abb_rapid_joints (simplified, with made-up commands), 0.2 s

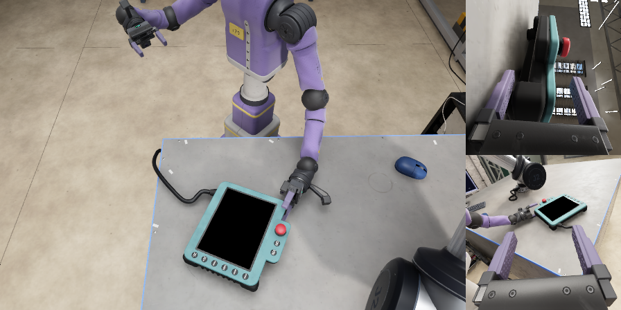R joints 26 42 -1 107 -60 71 -47, 355 -119 333, 20 98 -7, 98 -20 -8, 68. L joints -1 31 11 51 4 33 -67, 367 441 49, 97 25 -2, 4 -6 100, 68. Torso joints 456. Camera 795 635 952, -42 -40 -81, -69 72 0
T_ROB_R: MoveAbsJ [25.9,42.3,-1.0,107.0,-59.6,71.3,-46.6], v10, fine, tool0;
T_ROB_R: g_MoveTo 68.0;
T_ROB_L: MoveAbsJ [-0.7,30.6,11.3,51.5,4.5,33.0,-66.8], v10, fine, tool0;
T_ROB_L: g_MoveTo 68.0;
Set_torso [456.0];

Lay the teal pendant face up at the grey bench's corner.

T_ROB_R: MoveAbsJ [25.9,42.3,-1.0,107.1,-59.6,71.3,-46.6], v10, fine, tool0;
T_ROB_L: MoveAbsJ [0.0,29.3,11.3,52.7,4.1,31.4,-68.0], v80, fine, tool0;
